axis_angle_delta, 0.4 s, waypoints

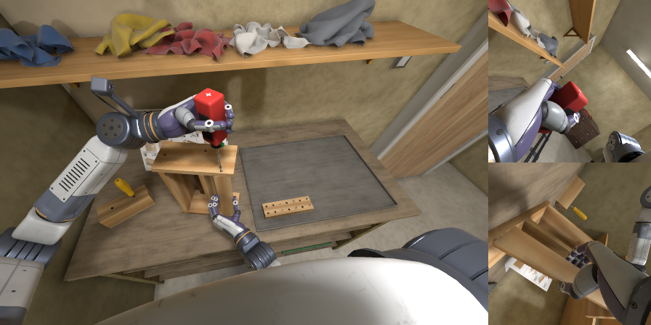R 410 -21 161, 98 -21 -1, 21 98 0, 43, tips 16 17 124, 23 74 126, 5 75 125, -12 75 121, -28 70 109. L 392 -49 522, -70 -72 5, -72 69 -12, 9, tips 21 -31 122, 20 -59 123, 7 -50 122, -15 -50 115, -29 -62 110. Base. Head -14 52. Camera 123 -18 737, 60 -15 -79, -24 -97 0

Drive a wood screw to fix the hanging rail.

right position: 0.0 0.0 -0.1; rotation: -0.01 0.98 0.20 0.1; gripper: 2.8; thumb: 0.7 5.9 -3.1; index: -0.3 -3.5 -1.3; middle: 0.0 -2.0 -0.7; ring: 0.0 -0.9 -0.2; little: 0.0 0.0 0.0
left position: 0.0 0.0 -1.0; rotation: 0.60 -0.80 0.03 0.2; gripper: 0.0; thumb: 0.0 -4.8 -2.8; index: -0.1 2.5 -1.1; middle: -0.2 1.0 -0.5; ring: 0.4 1.0 -0.6; little: 0.5 0.3 -0.1
base: 0.0 0.0 0.0
head: 0.1 0.0
